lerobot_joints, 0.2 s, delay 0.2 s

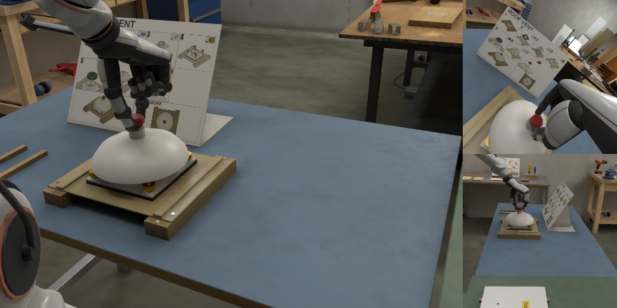R joints -28 6 121 -47 28 51, 573 224 164, 0 -1 -100, 100 4 0, 14, tips 17 41 176, 26 89 178, 10 64 99, -14 58 88, -31 58 80. Torso joints 519. Base. Camera -95 -347 526, 78 42 -47, 46 -89 -4
{"j1.pos": -27.7, "j2.pos": 5.7, "j3.pos": 120.7, "j4.pos": -47.3, "j5.pos": 28.4, "j6.pos": 50.9, "grip.pos": 10, "thumb_x.pos": 16.8, "thumb_y.pos": 41.1, "thumb_z.pos": 176.3, "index_x.pos": 25.7, "index_y.pos": 89.4, "index_z.pos": 177.9, "middle_x.pos": 9.7, "middle_y.pos": 63.6, "middle_z.pos": 98.8, "ring_x.pos": -14.1, "ring_y.pos": 58.2, "ring_z.pos": 88.5, "little_x.pos": -30.5, "little_y.pos": 57.8, "little_z.pos": 79.7, "t1.pos": 519.0, "forward.pos": 0.0, "left.pos": 0.0, "turn_left.pos": 0.0}

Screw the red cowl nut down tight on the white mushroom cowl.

{"j1.pos": -27.8, "j2.pos": 5.7, "j3.pos": 120.6, "j4.pos": -47.2, "j5.pos": 28.6, "j6.pos": 50.8, "grip.pos": 16, "thumb_x.pos": 21.8, "thumb_y.pos": 35.5, "thumb_z.pos": 176.5, "index_x.pos": 21.4, "index_y.pos": 95.4, "index_z.pos": 178.0, "middle_x.pos": 9.7, "middle_y.pos": 63.6, "middle_z.pos": 98.0, "ring_x.pos": -14.3, "ring_y.pos": 58.0, "ring_z.pos": 87.8, "little_x.pos": -30.6, "little_y.pos": 57.9, "little_z.pos": 79.0, "t1.pos": 519.0, "forward.pos": 0.1, "left.pos": 0.1, "turn_left.pos": 0.0}
